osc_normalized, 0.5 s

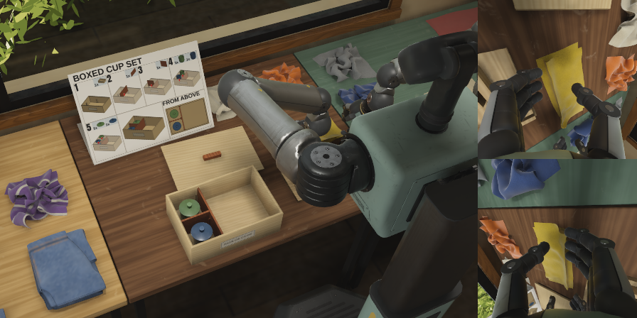R 498 -191 81, 43 1 -90, -90 -1 -43, 24, tips 0 -22 145, 23 20 147, 0 20 147, -23 20 147. L 497 6 72, 44 -5 -90, 87 -24 44, 47, tips 0 33 145, 23 -32 147, 0 -32 147, -23 -32 147. Base. Camera -526 773 1554, 55 -30 -78, -42 -90 5

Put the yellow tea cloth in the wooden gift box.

[0.059, -0.090, 0.060, 0.003, 0.159, 0.001, 0.61, 0.000, 0.000, 0.000, 0.000, 0.000, 0.000, 0.000, 0.000, 0.000, 0.000, 0.000, 0.000, 0.076, -0.117, 0.007, 0.122, 0.120, -0.461, 0.05, 0.000, 0.009, 0.000, 0.000, -0.007, 0.000, 0.000, -0.007, 0.000, 0.000, -0.007, 0.000, 0.000, 0.000, 0.000]
